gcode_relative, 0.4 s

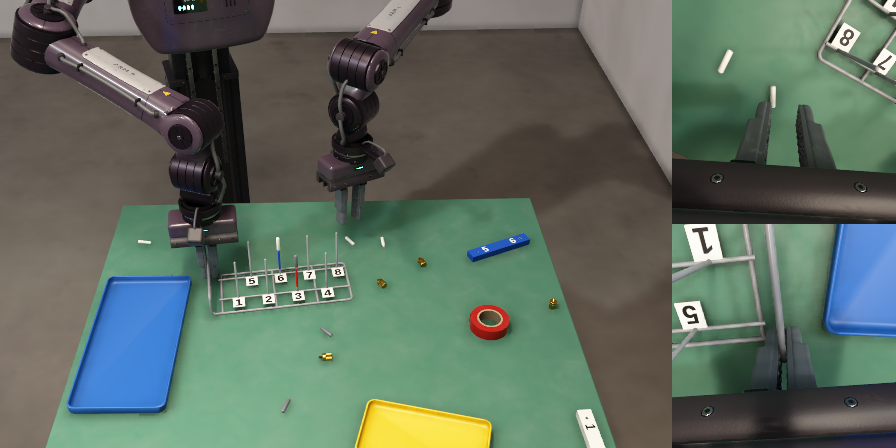R 562 -107 21, -1 0 -100, -17 -99 0, 4. L 552 150 71, 5 -6 -100, 24 -97 7, 20. Base. Camera 1650 -211 944, -76 23 -61, 30 95 -1

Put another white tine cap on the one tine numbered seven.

T1 G91 G1 X0.0 Y0.0 Z0.0 A0.0 B0.0 C0.0 S0.4
T2 G91 G1 X-1.8 Y7.2 Z-15.9 A2.9 B2.5 C2.7 S20.3
